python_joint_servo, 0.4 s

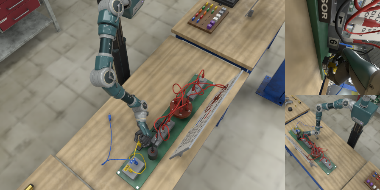R joints 33 59 -95 74 -16 -71 77, 406 -558 844, -8 -87 -49, 99 -12 6, 6, tips 20 31 107, 19 59 109, 7 45 63, -10 43 56, -22 42 51. Torso joints 886. Base. Camera 721 -949 2181, -29 44 -85, 87 49 -5
arm.servo_j([0.576, 1.024, -1.652, 1.297, -0.286, -1.235, 1.349])
arm.gripper.move(0.006)
arm.move_thumb(0.020, 0.031, 0.107)
arm.move_index(0.019, 0.059, 0.109)
arm.move_middle(0.007, 0.045, 0.063)
arm.move_ring(-0.010, 0.043, 0.056)
arm.move_little(-0.022, 0.042, 0.051)
torso.move(0.886)
base.move(0.000, 0.000, 0.000)

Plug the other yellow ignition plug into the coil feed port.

arm.servo_j([0.574, 1.021, -1.650, 1.295, -0.289, -1.238, 1.354])
arm.gripper.move(0.007)
arm.move_thumb(0.020, 0.030, 0.108)
arm.move_index(0.019, 0.061, 0.109)
arm.move_ring(-0.010, 0.044, 0.055)
base.move(0.000, 0.000, 0.001)
